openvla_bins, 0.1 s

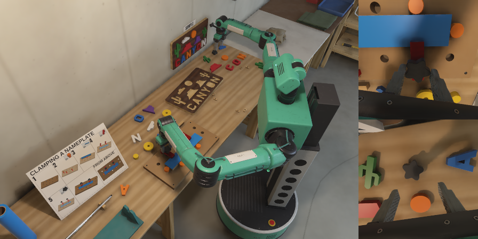R 304 -565 2257, -1 67 75, 60 -59 54, 70. L -70 157 1605, -3 66 75, -76 47 -44, 43. Base. Camera 1397, 0 -66 -75

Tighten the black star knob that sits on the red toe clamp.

128 128 128 128 128 128 161 128 128 128 127 156 159 78 128 128 128
